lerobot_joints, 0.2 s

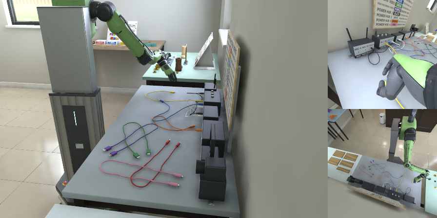R joints 6 37 75 -105 153, 341 -560 82, 16 -36 -92, -92 -39 -1, 8, tips 17 30 106, 18 64 108, 7 43 74, -10 40 66. Torso joints 833. Base. Camera -1469 -597 663, 91 6 -41, 6 -100 0
{"j1.pos": 5.7, "j2.pos": 37.1, "j3.pos": 75.3, "j4.pos": -105.0, "j5.pos": 153.0, "grip.pos": 9, "thumb_x.pos": 17.0, "thumb_y.pos": 30.3, "thumb_z.pos": 106.1, "index_x.pos": 17.8, "index_y.pos": 64.0, "index_z.pos": 107.9, "middle_x.pos": 6.7, "middle_y.pos": 43.3, "middle_z.pos": 73.9, "ring_x.pos": -9.9, "ring_y.pos": 40.2, "ring_z.pos": 66.1, "t1.pos": 833.5, "forward.pos": 0.0, "left.pos": 0.0, "turn_left.pos": 0.0}

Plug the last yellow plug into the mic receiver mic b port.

{"j1.pos": 5.9, "j2.pos": 36.7, "j3.pos": 74.5, "j4.pos": -105.1, "j5.pos": 154.0, "grip.pos": 9, "thumb_x.pos": 16.9, "thumb_y.pos": 29.2, "thumb_z.pos": 106.6, "index_x.pos": 17.3, "index_y.pos": 65.0, "index_z.pos": 108.0, "middle_x.pos": 6.7, "middle_y.pos": 43.7, "middle_z.pos": 73.4, "ring_x.pos": -9.9, "ring_y.pos": 40.4, "ring_z.pos": 65.6, "t1.pos": 833.4, "forward.pos": 0.0, "left.pos": 0.0, "turn_left.pos": 0.0}
